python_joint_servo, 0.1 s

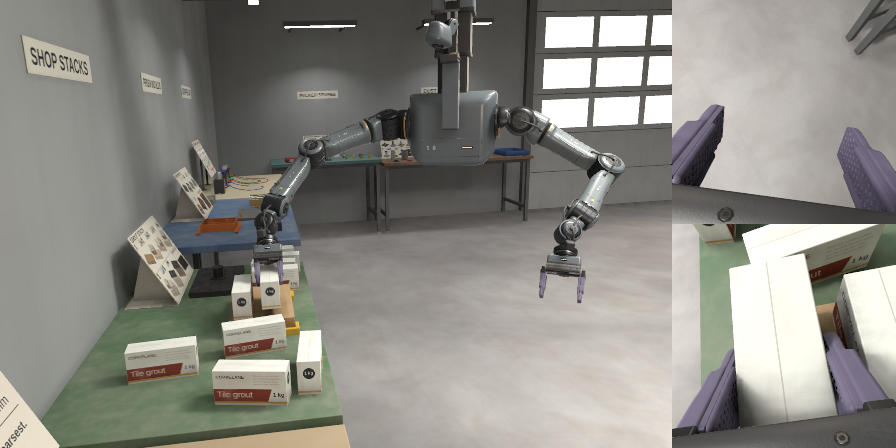R joints 68 54 -108 49 -12 25 -101, 650 -515 150, 60 28 -75, 43 -90 0, 62. L joints 5 62 -37 101 -21 -27 -110, 490 368 109, 60 -12 -79, -20 -98 0, 94. Torso joints 520. Base. Camera 2085 186 688, -93 -30 -22, -30 95 -4
right.servo_j([1.187, 0.938, -1.877, 0.848, -0.218, 0.440, -1.755])
right.gripper.move(0.062)
left.servo_j([0.089, 1.075, -0.638, 1.760, -0.371, -0.475, -1.924])
left.gripper.move(0.094)
torso.move(0.520)
base.move(0.000, 0.000, 0.000)

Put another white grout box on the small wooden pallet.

right.servo_j([1.193, 0.939, -1.879, 0.849, -0.222, 0.440, -1.757])
right.gripper.move(0.049)
left.servo_j([0.091, 1.072, -0.638, 1.758, -0.372, -0.475, -1.926])
